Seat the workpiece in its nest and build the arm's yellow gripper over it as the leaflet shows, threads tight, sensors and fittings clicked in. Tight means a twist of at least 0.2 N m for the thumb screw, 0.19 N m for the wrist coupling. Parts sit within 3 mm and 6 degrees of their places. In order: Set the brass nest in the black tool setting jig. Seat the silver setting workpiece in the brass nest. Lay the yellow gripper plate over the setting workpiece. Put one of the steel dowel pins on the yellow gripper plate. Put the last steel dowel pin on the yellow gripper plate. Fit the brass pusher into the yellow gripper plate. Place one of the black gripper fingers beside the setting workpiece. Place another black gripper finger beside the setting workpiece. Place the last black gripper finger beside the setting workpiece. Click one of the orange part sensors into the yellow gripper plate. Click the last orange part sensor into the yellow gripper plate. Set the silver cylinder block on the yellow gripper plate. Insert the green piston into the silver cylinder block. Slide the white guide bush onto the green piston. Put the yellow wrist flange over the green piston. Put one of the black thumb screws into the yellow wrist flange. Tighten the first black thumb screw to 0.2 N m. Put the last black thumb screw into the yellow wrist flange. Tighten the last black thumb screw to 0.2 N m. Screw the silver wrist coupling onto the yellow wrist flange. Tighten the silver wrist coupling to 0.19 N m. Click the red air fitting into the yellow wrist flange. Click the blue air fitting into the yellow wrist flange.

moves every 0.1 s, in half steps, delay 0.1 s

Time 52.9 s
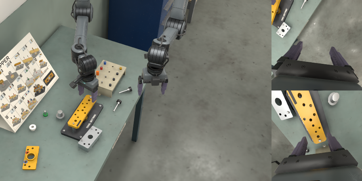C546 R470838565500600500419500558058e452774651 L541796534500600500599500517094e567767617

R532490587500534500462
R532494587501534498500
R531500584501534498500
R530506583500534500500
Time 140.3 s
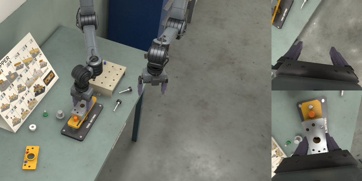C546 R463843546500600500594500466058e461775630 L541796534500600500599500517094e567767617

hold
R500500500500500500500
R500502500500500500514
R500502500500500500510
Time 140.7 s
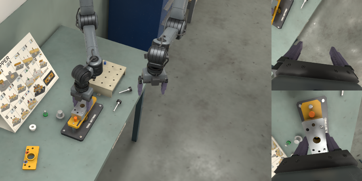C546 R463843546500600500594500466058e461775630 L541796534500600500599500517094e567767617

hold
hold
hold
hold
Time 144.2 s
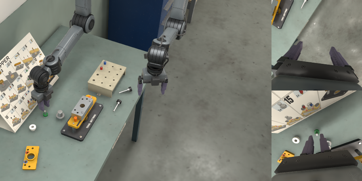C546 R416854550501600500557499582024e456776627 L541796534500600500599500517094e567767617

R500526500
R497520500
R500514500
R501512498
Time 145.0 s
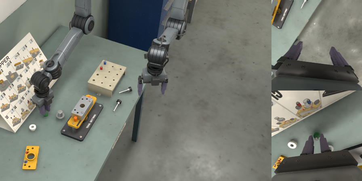C546 R416860550501600500557499582024e455776625 L541796534500600500599500517094e567767617

hold
R500500500
hold
hold
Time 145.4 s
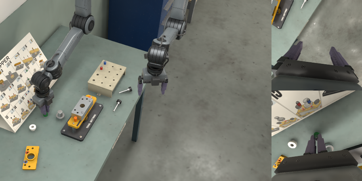C546 R416860550500600500557500582010e455776625 L541796534500600500599500517094e567767617

hold
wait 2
R503476500
R510452500500498500500
R531436499501494498500
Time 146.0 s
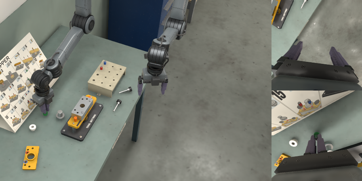C546 R417855549500600499557501582010e456776628 L541796534500600500599500517094e567767617

R555428497501490498500
R572430495500488500500
R582436495500488500500
R588440494501488498500
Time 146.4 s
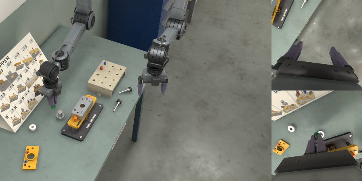C546 R432839549500600499550501587010e455776636 L541796534500600500599500517094e567767617

R590446493501486498500
R596452493501484498500
R595460494501486498500
R586478493501486498500
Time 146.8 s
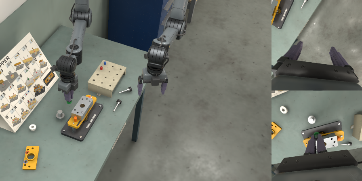C546 R453828547500600500540500592010e452776637 L541796534500600500599500517094e567767617

R573498493500488500500
R545516497500492500500
R517526501
R503518500
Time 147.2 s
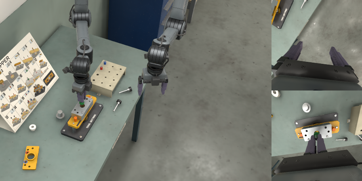C546 R463831547500600500534500594010e453776636 L541796534500600500599500517094e567767617

hold
hold
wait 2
R500502500
R500504500
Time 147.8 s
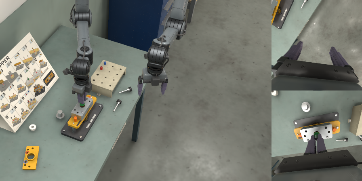C546 R463832546500600500534500594010e453776636 L541796534500600500599500517094e567767617

R500508500
R500510500
R500510500
R500512500
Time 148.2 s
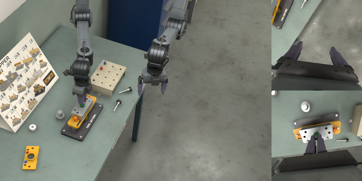C546 R463834546500600500534500594010e453776636 L541796534500600500599500517094e567767617

R500512500
R500512500
R500510500
R500510500
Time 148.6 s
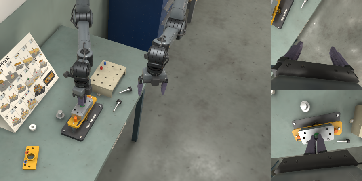C546 R463836546500600500534500594010e454776636 L541796534500600500599500517094e567767617

R500512500
R500512500
R500510500
R500510500
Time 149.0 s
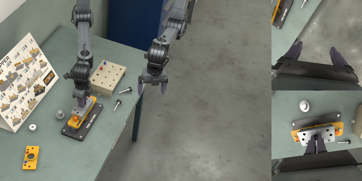C546 R463839546500600500534500594010e455776636 L541796534500600500599500517094e567767617

hold
hold
R500500500
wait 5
R500500500500500500514
R500500500500500500510
hold
hold
hold
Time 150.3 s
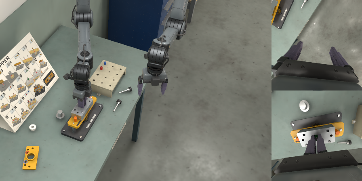C546 R463839546500600500534500594013e455776636 L541796534500600500599500517094e567767617

hold
R497490500
R492472497
R470468490
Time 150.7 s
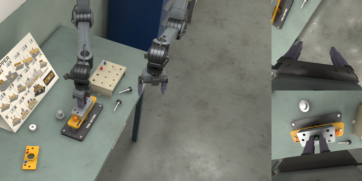C546 R463838546500600500534500594020e454776636 L541796534500600500599500517094e567767617

R439480478
R416496471500500500525
R410506469
R407514470
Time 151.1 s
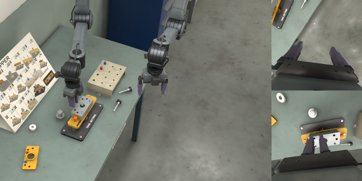C546 R448834541500600500534500594020e454776630 L541796534500600500599500517094e567767617

R407520470
R409524468
R410528469
R412532471
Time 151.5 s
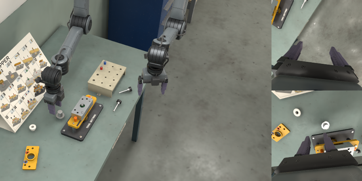C546 R428839534501600500534499594045e451775619 L541796534500600500599500517094e567767617

R413536472
R424538475
R437538480
R455536486
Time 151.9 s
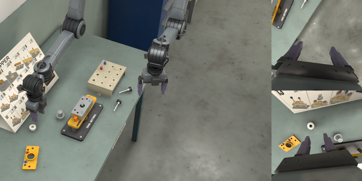C546 R410848528501600500534499594045e444771608 L541796534500600500599500517094e567767617

R476532492
R490522497
hold
hold
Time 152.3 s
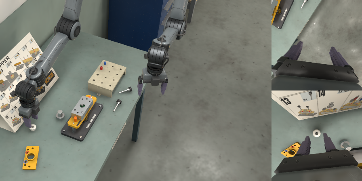C546 R405854527500600500534500594045e441770604 L541796534500600500599500517094e567767617

R500500500
hold
R500510500
R500526500
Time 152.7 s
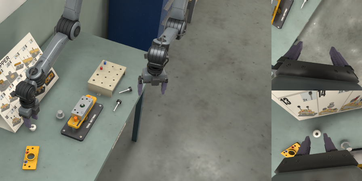C546 R405855527500600500534500594045e441769604 L541796534500600500599500517094e567767617

R500532500
R500528500
R500520500
R500516500
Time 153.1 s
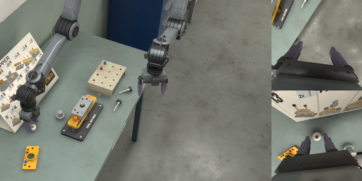C546 R405861527500600500534500594045e439768601 L541796534500600500599500517094e567767617

R500514500
R500512500
R500508500
R500504500
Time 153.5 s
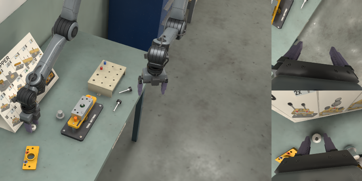C546 R405864527500600500534500594045e439767600 L541796534500600500599500517094e567767617

hold
hold
R501500498500500500460
R500500500500500500460
R500500500500500500460
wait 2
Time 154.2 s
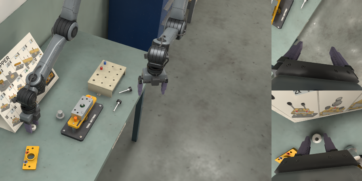C546 R405864527500600500534500594043e439767600 L541796534500600500599500517094e567767617

R500500500500500500464
hold
hold
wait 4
R503476500e514508511
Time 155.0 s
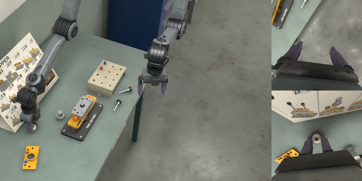C546 R405864527500600500534500594030e439767600 L541796534500600500599500517094e567767617

R510452503
R534440511
R557434521
R577436528
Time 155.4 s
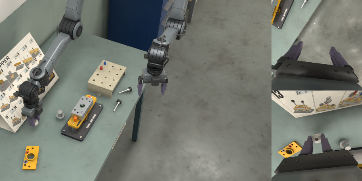C546 R412851529500600500534500594030e446772610 L541796534500600500599500517094e567767617

R585442530
R588448529
R590452531
R594456531
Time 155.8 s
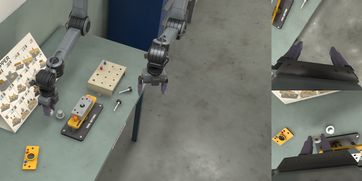C546 R431838535500600500534501594030e452775623 L541796534500600500599500517094e567767617

R596458533
R596464533
R596470533
R588482529
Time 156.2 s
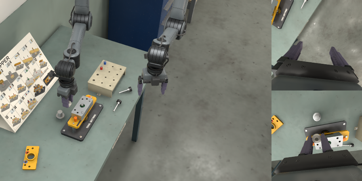C546 R452830543500600500534500594030e453776633 L541796534500600500599500517094e567767617

R572496525
R545512514
R521522506
R506516502
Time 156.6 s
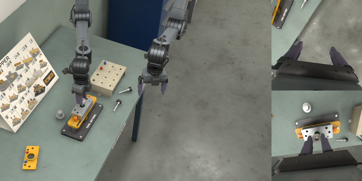C546 R463832546500600500534500594030e453776636 L541796534500600500599500517094e567767617

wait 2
R500500500
hold
R500502500
R500504500
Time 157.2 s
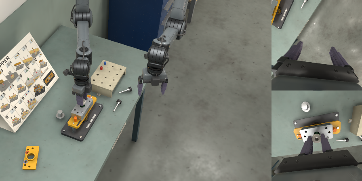C546 R463833546500600500534500594030e454776636 L541796534500600500599500517094e567767617

R500508500
R500510500
R500510500
R500510500
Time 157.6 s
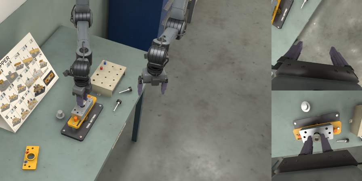C546 R463834546500600500534500594030e454776636 L541796534500600500599500517094e567767617

R500508500
R500508500
R500510500
R500510500
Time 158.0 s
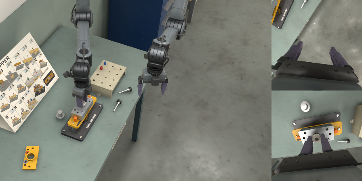C546 R463837546500600500534500594030e454776636 L541796534500600500599500517094e567767617

R500510500
R500510500
R500510500
R500508500
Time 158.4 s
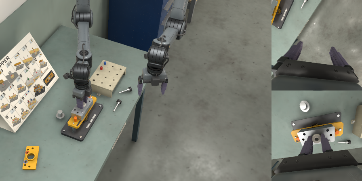C546 R463839546500600500534500594030e455776636 L541796534500600500599500517094e567767617

R500504500
hold
hold
R500502500500500500514
R500502500500500500512
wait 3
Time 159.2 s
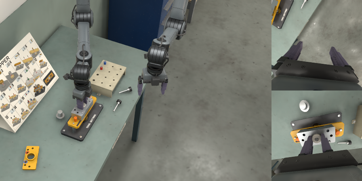C546 R463840546500600500534500594031e455776636 L541796534500600500599500517094e567767617

hold
R500492500
R500478500
R500470500
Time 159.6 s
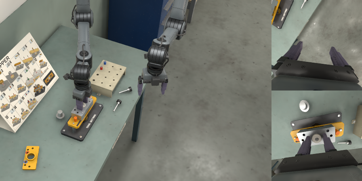C546 R463838546500600500534500594042e454776636 L541796534500600500599500517094e567767617

R500472500
R500480500
hold
hold
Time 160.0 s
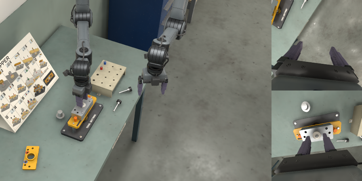C546 R463833546500600500534500594042e454776636 L541796534500600500599500517094e567767617

hold
B499498503
B497493513
B495485528
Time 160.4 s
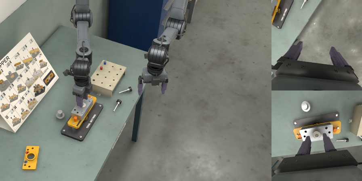C546 R463833546500600500533500594042e453776636 L542796535500600500598500517094e567767618

B492477542
B490471553
B488466561
B488462567
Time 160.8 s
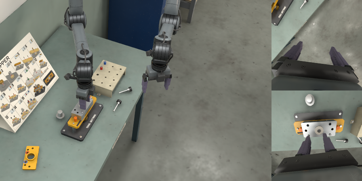C546 R468833541500600500517500599042e443776628 L547796543500600500594500533094e558767629

B488460570
B488461570
B488463567
B489467561
